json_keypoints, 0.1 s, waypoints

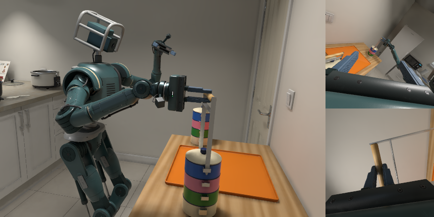R 650 -507 404, 100 -3 0, 0 0 -100, 17. L 362 207 532, 45 -89 -13, -81 -46 37, 110. Base. Camera 669 -1280 544, -20 95 -24, 98 21 5
{"right": {"points": [530.2, -503.5, 404.8, 650.2, -507.4, 422.7, 650.1, -507.2, 385.9]}, "left": {"points": [308.4, 313.1, 546.8, 309.3, 176.9, 555.5, 414.5, 236.5, 507.9]}, "base": [0.0, 0.0, 0.000]}

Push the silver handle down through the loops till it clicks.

{"right": {"points": [530.4, -503.2, 388.3, 650.3, -507.0, 398.7, 650.4, -507.0, 378.7]}, "left": {"points": [308.6, 313.0, 546.2, 309.5, 176.8, 555.0, 414.7, 236.5, 507.4]}, "base": [0.3, -0.1, 0.000]}
